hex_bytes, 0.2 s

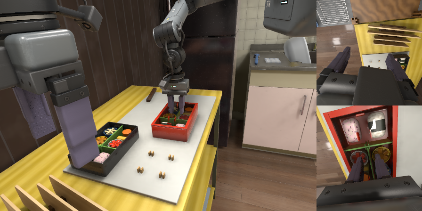R 45 350 714, 0 100 -1, -94 0 35, 31. L -131 129 208, 0 100 0, -78 0 62, 94. Base. Camera 1279, -3 41 91, 100 8 0

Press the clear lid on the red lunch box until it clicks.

80D80581D800800800ABC800800800800800800000800800800
